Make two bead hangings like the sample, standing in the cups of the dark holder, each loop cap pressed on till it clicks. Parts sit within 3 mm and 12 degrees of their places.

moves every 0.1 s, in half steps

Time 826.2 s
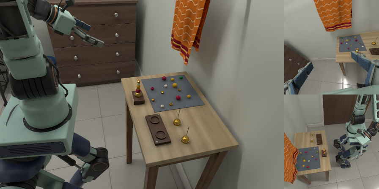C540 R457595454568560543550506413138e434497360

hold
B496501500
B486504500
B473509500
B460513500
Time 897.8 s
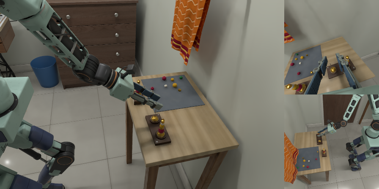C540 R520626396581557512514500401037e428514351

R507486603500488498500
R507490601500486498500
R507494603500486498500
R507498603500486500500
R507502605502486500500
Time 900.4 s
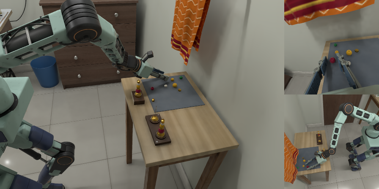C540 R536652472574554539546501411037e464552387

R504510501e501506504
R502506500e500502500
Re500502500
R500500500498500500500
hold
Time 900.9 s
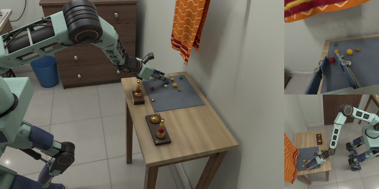C540 R536654472574554539546500411037e465553388

hold
R500500500500500500482
hold
hold
hold
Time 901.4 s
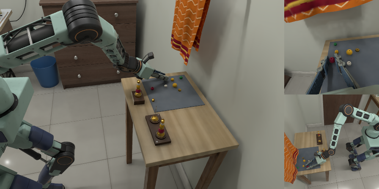C540 R536654472574555539546500411022e465552388

R500498500
R496490497
R494480497500500500496
R491464494
R488450488
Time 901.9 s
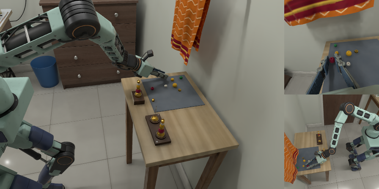C540 R535651472574555539546500411022e463548387

R482436473500504500500
R481430456500508500500
R482436436500510500500
R485448420500510502500
R486458413500510502500
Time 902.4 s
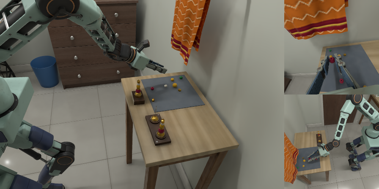C540 R530632457577555534541500409022e452531378

R487464411500510500500
R487470407500510500500
R488474403500512500500
R488478401500512500500
R488484403500510500500
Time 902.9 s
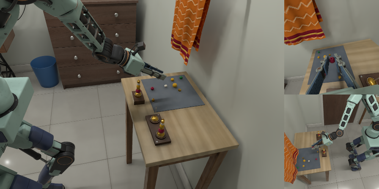C540 R526624432580555526532500405022e440519365

R488490401500510500500
R486494402500510500500
R485498406500510500500
R489500411500510500500
R490504425
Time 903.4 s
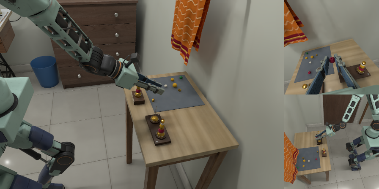C540 R522623406582554519523500403022e430515353

R491508446
R492508462
R496508477
R498504489
R501502496
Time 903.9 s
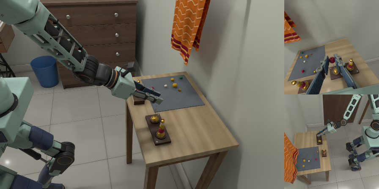C540 R520624396582554519522500403022e427515347

hold
hold
R498510502
R497522504
R499524504
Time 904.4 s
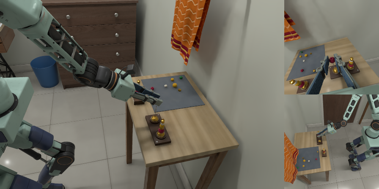C540 R520627397582554519522500403022e429517346

R500520502
R498514502
R500510502
R500510500
R500510498
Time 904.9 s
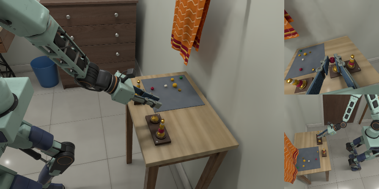C540 R520631397582554519522500403022e433520344

R500512498
R500518500
R500526502
R500532500
R500538500e532530493
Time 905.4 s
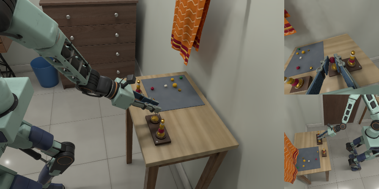C540 R520638397582554518522500402022e438525342

R500542500e534534493
R500538502
R498532500
R498522500
R500514500
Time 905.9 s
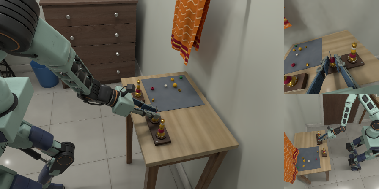C540 R520646397582554519522500402022e445534340

R500506500
hold
hold
R500504500500500502514
hold
hold
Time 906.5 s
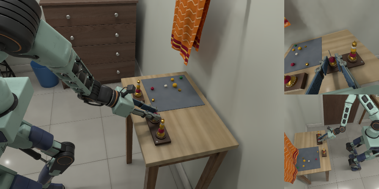C540 R520647397582555518522500402035e445534340

R500498500
hold
hold
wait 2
R488492496500500500493
R475480494
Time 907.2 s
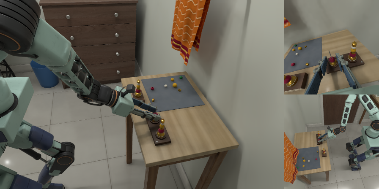C540 R519646397582555518522500402034e445533340

R457468491500502500500
R452460496502506502500
R467454525501518504500
R492456558501528506500
R523474581501530506500
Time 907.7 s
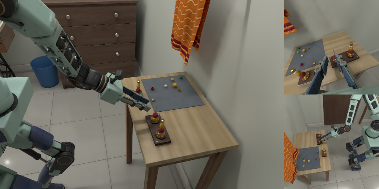C540 R510636399582557511513501401029e438521351

R546488589501530506500
R559498593501532508500
R562500592501532508500
R560504587501530508500
R563508586501530508500
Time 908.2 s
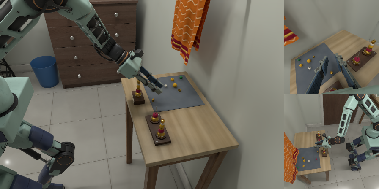C540 R526634426576563486480501402029e451529377

R565512586503530507500
R563516582503530507500
R565524574501528506500
R564532566501526504500
R556538550500518502500
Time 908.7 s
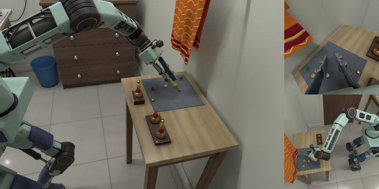C540 R543640448563570466454500411029e461552402

R547538536
R535530522501500496500
R524518512
R513508504
hold
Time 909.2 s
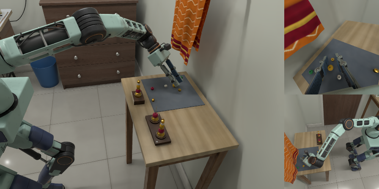C540 R551647454562570464450499413029e462566412

hold
hold
hold
R507512497
R511522494
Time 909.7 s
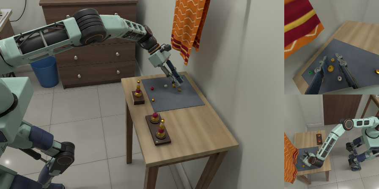C540 R552649453563569464451500413029e463566412

R511530494
R509526493
R507518495
R505512497
hold
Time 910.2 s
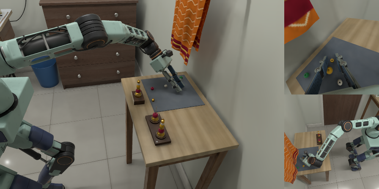C540 R554654452563569464451500413029e464571412

hold
hold
hold
R502500500500500500482
hold
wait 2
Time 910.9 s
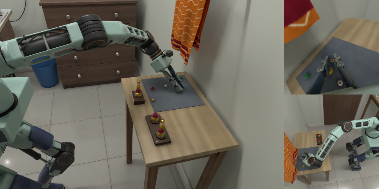C540 R555654452563569464451500413013e464571412

R498500502
R498492502500500500497
R498480498
R493464483500496500503
R484456465500492502500
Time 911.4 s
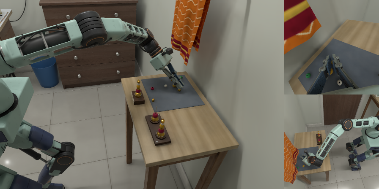C540 R554651452563569465451500413008e463566410

R473450445500482502500e501412411
R463452429500470502500
R457452418500464502500
R453454415500464502500
R452456413500464502500
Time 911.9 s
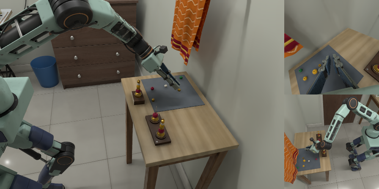C540 R545637435570569481474500403011e458538381

R450458410499462504500
R452460413499462504500
R452458411500462502500e408428405
R452462413500464502500e406440417
R454468421500468502500e411452436
